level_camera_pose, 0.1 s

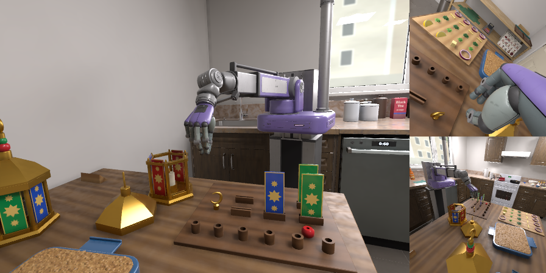R -4 155 624, 1 100 -2, -37 -1 -93, 16, tips 15 32 122, 23 62 123, 6 63 122, -9 31 78, -19 32 70. Base. Camera 1200, -1 19 98, 100 6 0
R499539406501600498463499407016t500500500i500500500m500500500r500500500l500500500 B500500500

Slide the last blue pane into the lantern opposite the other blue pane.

R512539400501600498465499406016
